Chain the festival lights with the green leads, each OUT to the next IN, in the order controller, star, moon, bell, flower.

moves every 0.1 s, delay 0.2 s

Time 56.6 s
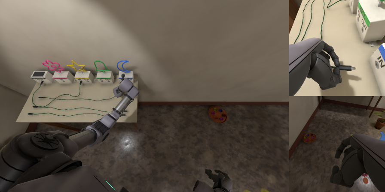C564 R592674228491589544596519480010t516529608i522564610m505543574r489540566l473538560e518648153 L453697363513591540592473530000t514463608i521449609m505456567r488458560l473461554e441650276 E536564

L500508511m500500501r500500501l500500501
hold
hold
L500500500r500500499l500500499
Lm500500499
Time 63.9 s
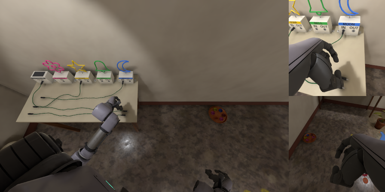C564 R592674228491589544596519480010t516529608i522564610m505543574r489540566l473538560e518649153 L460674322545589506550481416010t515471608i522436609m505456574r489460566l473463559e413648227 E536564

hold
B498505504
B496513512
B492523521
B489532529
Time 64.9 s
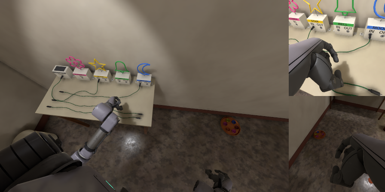C564 R592674228491589544596519480010t516529608i522564610m505543574r489540566l473538560e520649151 L460674322545589506550480416010t515471608i522436609m505456574r489460566l473463559e416648228 E536564

B476566560
B475568561
B474568561
B476564558
B477561556
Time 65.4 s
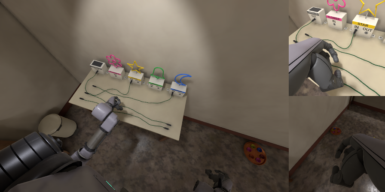C564 R592674228491589544596519480010t516529608i522564610m505543574r489540566l473538560e521649151 L460674322545589506550480416010t515471608i522436609m505456574r489460566l473463559e417648228 E536564

B479557553
B481552548
B484545541
B486538535
B490529526
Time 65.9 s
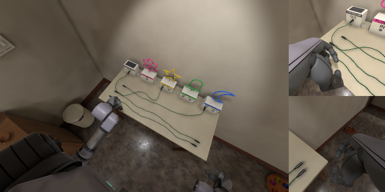C564 R592674228491589544596519480010t516529608i522564610m505543574r489540566l473538560e520649152 L460674322545589506550480416010t515471608i522436609m505456574r489460566l473463559e415648228 E536564

B494520517
B497511509
B500505505
B503509509
B506518517
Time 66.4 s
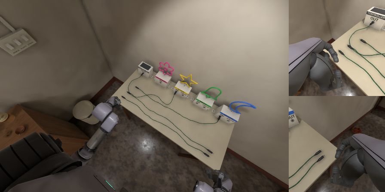C564 R592674228491589544596519480010t516529608i522564610m505543574r489540566l473538560e518649153 L460674322545589506550480416010t515471608i522436609m505456574r489460566l473463559e413648228 E536564

B509529526
B511539534
B513548542
B514554547
B516559552
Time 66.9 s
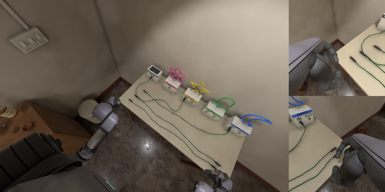C564 R592674228491589544596519480010t516529608i522564610m505543574r489540566l473538560e519648150 L460674321545589506550480416010t515471608i522436609m505456574r489460566l473463559e415648227 E536564

B517565558
B518567560
B518569561
B518569562
B518568561
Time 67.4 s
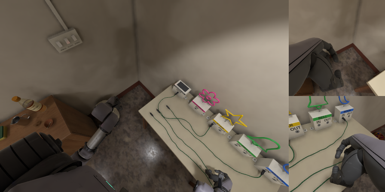C564 R592674228491589544596519480010t516529608i522564610m505543574r489540566l473538560e519649149 L460674322545589506550480416010t515471608i522436609m505456574r489460566l473463559e415648226 E536564

B517564558
B516561554
B514554549
B513548543
B511539535
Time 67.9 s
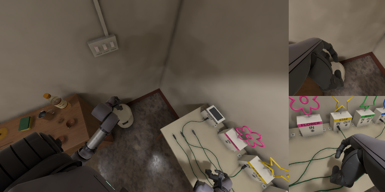C564 R592674228491589544596519480010t516529608i522564610m505543574r489540566l473538560e519649150 L460674322545589506550480416010t515471608i522436609m505456574r489460566l473463559e415648226 E536564

B509531528
B507523521
B504512511
hold
hold
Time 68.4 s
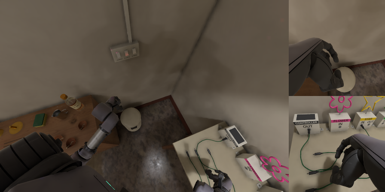C564 R592674229491589544596519480010t516529608i522564610m505543574r489540566l473538560e518649153 L460674322545589506550480416010t515471608i522436609m505456574r489460566l473463559e413648228 E536564

hold
hold
hold
hold
hold
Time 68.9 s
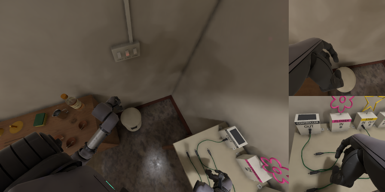C564 R592674228491589544596519480010t516529608i522564610m505543574r489540566l473538560e518649153 L460674322545589506550480416010t515471608i522436609m505456574r489460566l473463559e413648228 E536564

E494500
E475500
E445500
E411500
E380500
E358500
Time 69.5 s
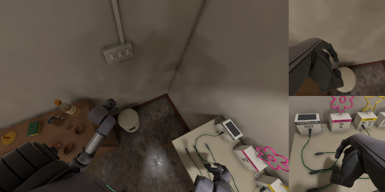C564 R593674239486589543598519492010t516529608i522564610m505543574r489540566l473538560e529649156 L450674316544589511560480423010t515471608i522436609m505456574r489460566l473463559e415648217 E529564

E348500
E350500
E361500
E385500
E418500
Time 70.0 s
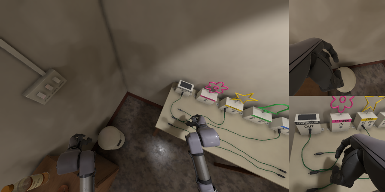C564 R569674301461589522578519560010t516529608i522564610m505543574r489540566l473538560e578649196 L412674262525589538597480483010t515471608i522436609m505456574r489460566l473463559e453648165 E487564

hold
hold
hold
hold
hold
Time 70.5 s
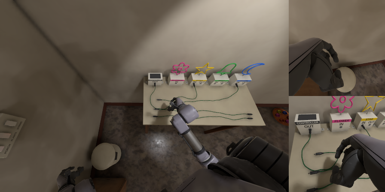C564 R544674321455589507552519583010t516529608i522564610m505543574r489540566l473538560e588649225 L410674230510589544596480518010t515471608i522436609m505456574r489460566l473463559e482648153 E466564

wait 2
R499506510501499500500
R497512521
R496519532503498500500
R495523536504496500500
R495527537506494500500
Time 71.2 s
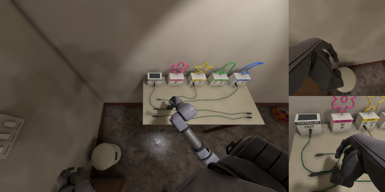C564 R543677325455589508551518584010t516529608i522564610m505543574r489540566l473538560e590649230 L410674229510589544596480518010t515471608i522436609m505456574r489460566l473463559e482648153 E466564

R495528536507494500500
R496529530507494500500
R497527522507494500500
R499523513505495500500
R499518506504497500500
